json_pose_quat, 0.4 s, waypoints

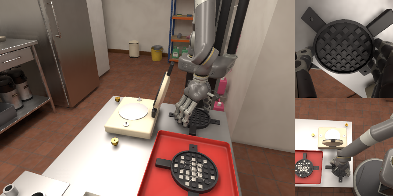R 452 159 24, 0 0 -100, 91 -41 0, 143, tips 0 -84 177, 30 77 179, 0 83 178, -30 77 179. Base. Camera 1097 368 497, -69 -51 -51, -60 80 0
{"arm": {"position": [0.452, 0.159, 0.024], "rotation": [0.002, 0.839, 0.545, 0.001], "gripper": 0.143, "thumb": [0.000, -0.084, 0.177], "index": [0.030, 0.077, 0.179], "middle": [0.000, 0.083, 0.178], "ring": [-0.030, 0.077, 0.179]}, "base": [0.000, 0.000, 0.000]}

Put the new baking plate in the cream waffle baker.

{"arm": {"position": [0.449, 0.158, 0.055], "rotation": [0.003, 0.850, 0.526, 0.001], "gripper": 0.128, "thumb": [0.000, -0.043, 0.181], "index": [0.030, 0.058, 0.182], "middle": [0.000, 0.059, 0.182], "ring": [-0.030, 0.059, 0.181]}}
